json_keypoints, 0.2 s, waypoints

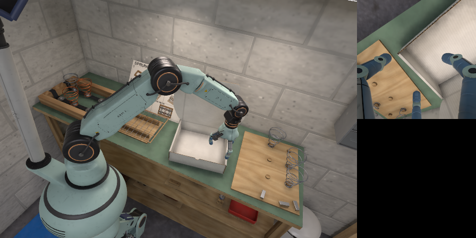R 370 -457 937, -1 0 -100, 85 52 -1, 105, tips 0 -60 146, 53 30 147, -53 31 147. Base. Camera -358 -487 1715, 69 27 -67, 42 -91 7
{"arm": {"points": [371.1, -457.4, 1056.7, 316.3, -490.0, 937.3, 423.2, -424.7, 936.1], "thumb": [0.0, -60.2, 146.5], "index": [52.6, 30.4, 146.8], "middle": [-52.6, 30.7, 146.6]}, "base": [0.0, 0.0, 0.000]}

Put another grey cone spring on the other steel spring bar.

{"arm": {"points": [371.4, -456.4, 1057.0, 316.6, -489.1, 937.7, 423.4, -423.9, 936.4], "thumb": [0.0, -60.8, 147.1], "index": [53.0, 30.8, 146.7], "middle": [-53.4, 31.0, 146.4]}, "base": [0.0, -35.4, -0.002]}
